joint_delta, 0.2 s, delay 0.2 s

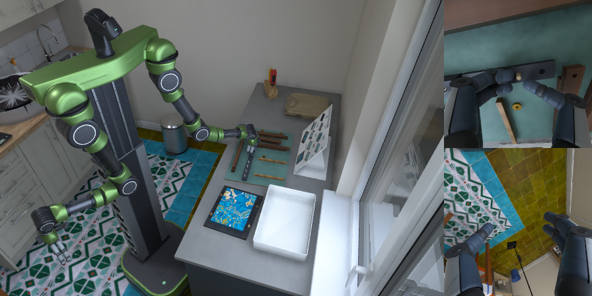R joints 100 -20 125 -20 -95 -100, 43 -494 197, 32 -13 -94, 95 0 32, 84, tips 0 -51 146, 12 50 147, -12 50 147. L joints 65 14 58 -32 -42 -129, 257 694 22, 0 0 -100, -14 99 0, 14, tips 0 16 129, 12 -15 131, -12 -15 131. Torso joints 799. Base. Camera 1065 -599 1443, -47 57 -67, 79 61 -3

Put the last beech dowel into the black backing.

R500500500500500500501t500500500i500500500m500500500 L500504485492511510498t500498500i500502500m500502500 B500500500
